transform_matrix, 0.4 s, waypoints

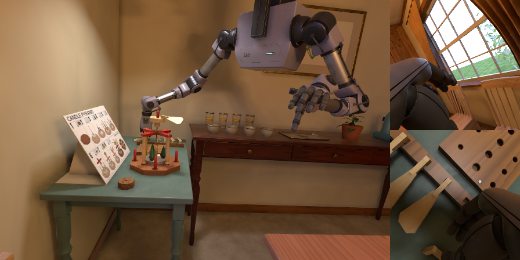R 243 -681 69, -33 -58 -75, 38 64 -67, 22, tips 15 29 124, 22 66 125, 5 65 125, -11 40 66, -27 37 59. L 388 333 342, 61 -1 -79, -77 -26 -59, 96, tips 15 12 123, 26 -105 124, 5 -106 125, -16 -106 122, -40 -102 103. Base. Camera 988 574 406, -67 -71 -20, -74 67 7
right matrix: -0.862 0.381 -0.334 0.243 0.507 0.641 -0.576 -0.681 -0.005 -0.666 -0.746 0.069; gripper: 0.022; thumb: 0.015 0.029 0.124; index: 0.022 0.066 0.125; middle: 0.005 0.065 0.125; ring: -0.011 0.040 0.066; little: -0.027 0.037 0.059
left matrix: 0.200 -0.768 0.608 0.388 -0.965 -0.260 -0.012 0.333 0.168 -0.585 -0.794 0.342; gripper: 0.096; thumb: 0.015 0.012 0.123; index: 0.026 -0.105 0.124; middle: 0.005 -0.106 0.125; ring: -0.016 -0.106 0.122; little: -0.040 -0.102 0.103
base: 0.000 0.000 0.000

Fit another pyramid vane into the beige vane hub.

right matrix: -0.872 0.361 -0.330 0.236 0.489 0.624 -0.610 -0.705 -0.015 -0.693 -0.721 0.044; thumb: 0.015 0.028 0.124; middle: 0.005 0.066 0.125; ring: -0.012 0.040 0.066
left matrix: 0.199 -0.768 0.608 0.388 -0.966 -0.260 -0.012 0.333 0.168 -0.585 -0.794 0.342
